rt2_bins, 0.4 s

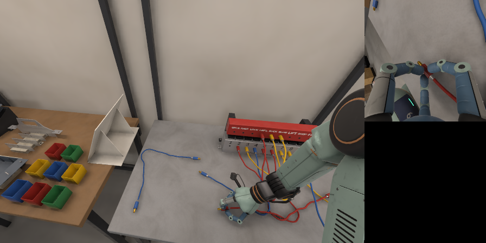R 300 85 893, -12 61 -78, 14 -77 -62, 12, tips 0 -12 129, 14 6 132, -14 6 132. Base. Camera 53 222 1565, 75 11 -66, 14 -99 0

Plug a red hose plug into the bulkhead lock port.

0 133 147 150 126 127 114 254 128 130 127 126 127 126 130 127 126 128 128 128
